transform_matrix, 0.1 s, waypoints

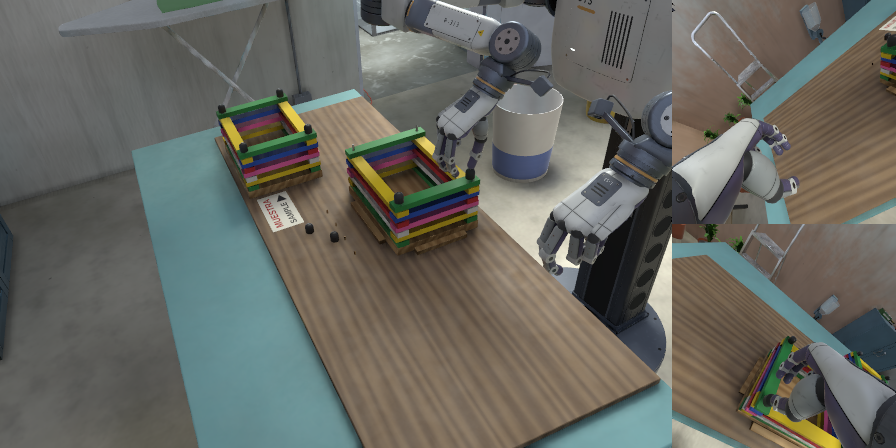R 436 -3 163, 0 0 -100, 100 -10 0, 23, tips 15 27 125, 23 66 126, 7 66 125, -10 41 65, -22 39 59. L 480 299 188, 0 0 -100, -99 11 0, 40, tips 15 -19 124, 24 -74 125, 6 -74 126, -10 -40 66, -21 -39 59. Base. Camera 999 694 756, -31 -72 -63, -88 46 -10
right matrix: 0.099 0.995 -0.002 0.436 0.995 -0.099 0.001 -0.003 0.001 -0.002 -1.000 0.163; gripper: 0.023; thumb: 0.015 0.027 0.125; index: 0.023 0.066 0.126; middle: 0.007 0.066 0.125; ring: -0.010 0.041 0.065; little: -0.022 0.039 0.059
left matrix: -0.111 -0.994 0.001 0.480 -0.994 0.111 0.001 0.299 -0.001 -0.001 -1.000 0.188; gripper: 0.040; thumb: 0.015 -0.019 0.124; index: 0.024 -0.074 0.125; middle: 0.006 -0.074 0.126; ring: -0.010 -0.040 0.066; little: -0.021 -0.039 0.059
base: 0.000 0.000 0.000

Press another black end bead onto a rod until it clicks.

right matrix: 0.095 0.995 0.003 0.436 0.995 -0.095 -0.002 -0.002 -0.002 0.003 -1.000 0.148; gripper: 0.022; index: 0.023 0.065 0.126; middle: 0.007 0.064 0.125; ring: -0.010 0.040 0.066; little: -0.021 0.039 0.058
left matrix: -0.100 -0.995 0.001 0.480 -0.995 0.100 0.002 0.299 -0.002 0.000 -1.000 0.188; thumb: 0.015 -0.020 0.125; middle: 0.006 -0.075 0.126
